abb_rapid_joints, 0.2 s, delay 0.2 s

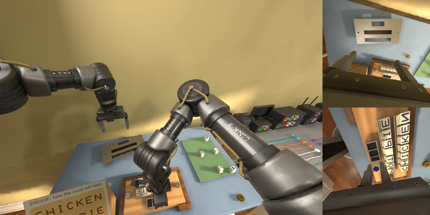R joints 101 -6 -116 129 -65 -7 -49, 323 -47 87, 4 -5 -100, 100 0 4, 21. L joints 116 10 -117 77 -75 29 155, 598 139 263, 0 0 -100, 0 -100 0, 110. Torso joints 802. Base. Camera 139 -17 659, 83 -16 -54, -19 -98 0
T_ROB_R: MoveAbsJ [101.3,-6.3,-116.5,128.5,-64.9,-7.3,-49.2], vmax, fine, tool0;
T_ROB_R: g_MoveTo 20.7;
T_ROB_L: MoveAbsJ [115.6,10.4,-116.5,77.2,-74.7,29.2,154.8], vmax, fine, tool0;
T_ROB_L: g_MoveTo 110.0;
Set_torso [802.2];
Set_base [0.0,0.0,0.0];

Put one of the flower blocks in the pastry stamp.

T_ROB_R: MoveAbsJ [100.7,-6.3,-117.0,128.3,-64.8,-7.9,-49.6], vmax, fine, tool0;
T_ROB_R: g_MoveTo 0.0;
T_ROB_L: MoveAbsJ [115.6,10.3,-116.6,77.1,-74.7,29.3,154.8], vmax, fine, tool0;
